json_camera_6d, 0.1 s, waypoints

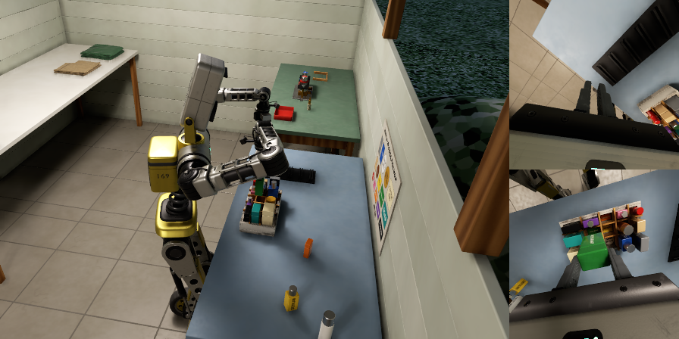R 26 14 1724, -5 84 55, 17 -53 83, 49. L 38 -193 2133, -4 84 54, 36 52 -78, 13. Base. Camera 1189, 5 -84 -54
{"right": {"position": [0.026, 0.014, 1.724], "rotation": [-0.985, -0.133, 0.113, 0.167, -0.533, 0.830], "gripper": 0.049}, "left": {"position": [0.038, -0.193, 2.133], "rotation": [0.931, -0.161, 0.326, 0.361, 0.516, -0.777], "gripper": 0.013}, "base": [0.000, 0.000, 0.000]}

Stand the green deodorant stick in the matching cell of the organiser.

{"right": {"position": [0.026, 0.016, 1.725], "rotation": [-0.984, -0.135, 0.120, 0.174, -0.530, 0.830], "gripper": 0.036}, "left": {"position": [0.038, -0.193, 2.133], "rotation": [0.934, -0.156, 0.321, 0.354, 0.518, -0.779], "gripper": 0.013}, "base": [0.000, 0.000, 0.001]}
